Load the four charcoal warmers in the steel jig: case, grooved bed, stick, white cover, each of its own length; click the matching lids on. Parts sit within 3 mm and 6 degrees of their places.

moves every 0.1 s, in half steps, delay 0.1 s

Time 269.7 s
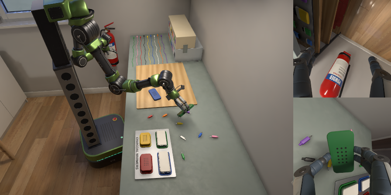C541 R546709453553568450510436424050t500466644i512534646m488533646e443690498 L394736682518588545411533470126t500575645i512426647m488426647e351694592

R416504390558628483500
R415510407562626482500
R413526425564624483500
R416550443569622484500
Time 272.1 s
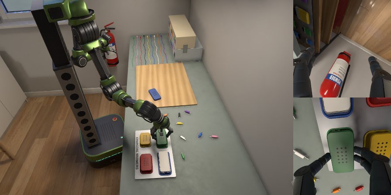C541 R510727420499600500400499496050t500466644i512534646m488533646e436688482 L394736682518588545411533470126t500575645i512426647m488426647e351694592

R498508501
hold
hold
hold
R497506503
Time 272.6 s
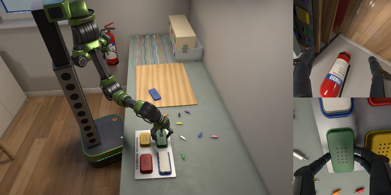C541 R510728420499600500400499496050t500466644i512534646m488533646e436688482 L394736682518588545411533470126t500575645i512426647m488426647e351694592

R497514503
R497522503
R496528501
R496532501
R496536501
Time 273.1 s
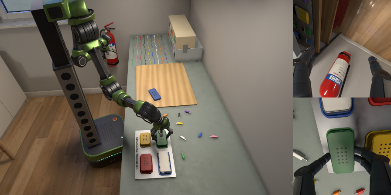C541 R510729420500600500400499496050t500466644i512534646m488534646e436688482 L393736682518588544411533470126t500575645i512426647m488426647e351694592

hold
hold
R498526501
R499518503
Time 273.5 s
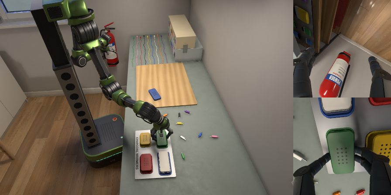C541 R510729420500600499400500496050t500466644i512534646m488534646e436688482 L393736682518588544411533470126t500575645i512426647m488426647e351694592

R499510503
R496506501
R496506501
R496506501
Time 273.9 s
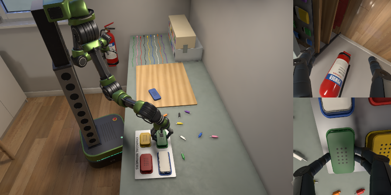C541 R510729420499600500400499496050t500466644i512534646m488533646e436689482 L394736682518588545411533470126t500575645i512426647m488426647e351694592

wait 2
R496504501t500518496i500485497m500485497
R496502501t500501500i500499500m500499500
R498500501t500499500i500501500m500501500
R499498503t500498500i500503500m500503500
Rt500497500i500503500m500503500
R499496503t500495500i500505500m500505500
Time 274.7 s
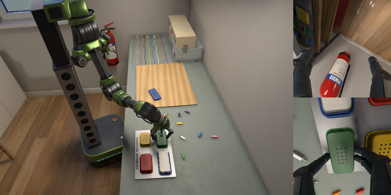C541 R510729420499600500400499496055t500463644i512536646m488536646e436689482 L394736682518588545411533470126t500575645i512426647m488426647e351694592

R498490501t500495501
R497484503t500497501
R497472514
R494462532500498500500
